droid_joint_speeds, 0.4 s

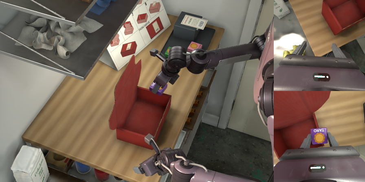R joints 3 14 -35 102 22 -84 28, 476 -118 942, 32 -9 -94, -23 -97 2, 55. L joints -23 23 6 109 -47 -38 22, 413 221 914, 48 -31 -82, -56 -83 -1, 89. Torso joints 906. Base. Camera 206 915 2135, 22 -62 -76, -94 -33 0

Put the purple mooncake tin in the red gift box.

[0.48, -0.48, -0.36, -0.67, -0.11, 0.04, 0.04, 0.55, -0.01, 0.00, 0.00, 0.01, 0.00, 0.00, 0.00, 0.19, 0.000, 0.000, 0.000, 0.000]
